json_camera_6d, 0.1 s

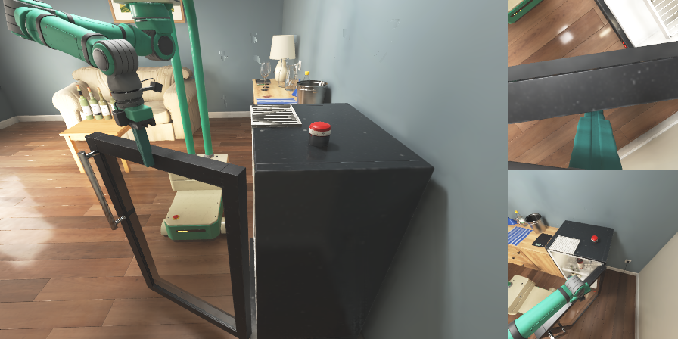R -307 -23 677, 4 86 51, 73 32 -60, 0. Camera 1298, -1 -86 -52
{"arm": {"position": [-0.307, -0.023, 0.677], "rotation": [0.677, -0.401, 0.617, 0.735, 0.323, -0.596], "gripper": 0.000}}

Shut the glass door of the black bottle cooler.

{"arm": {"position": [-0.289, -0.046, 0.714], "rotation": [0.672, -0.419, 0.611, 0.738, 0.318, -0.594], "gripper": 0.000}}
